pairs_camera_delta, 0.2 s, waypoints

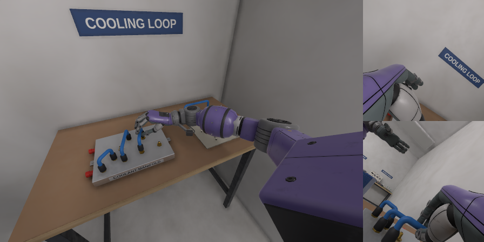R -165 46 543, -75 60 27, -64 -55 -54, 8, tips 15 35 124, 21 58 125, 4 58 125, -13 58 121. L -308 26 196, 65 -21 73, 72 48 -50, 96, tips 15 12 123, 21 -106 124, 4 -106 125, -13 -107 122. Camera 457, 0 -81 -58

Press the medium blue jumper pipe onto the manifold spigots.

R: position x=+0 y=+11 z=+8 grip=-8 thumb thumb_x=+1 thumb_y=+16 thumb_z=-5 index index_x=+0 index_y=-10 index_z=-5 middle middle_x=+0 middle_y=-4 middle_z=-2 ring ring_x=+0 ring_y=+0 ring_z=+0 | L: position x=+0 y=+0 z=+0
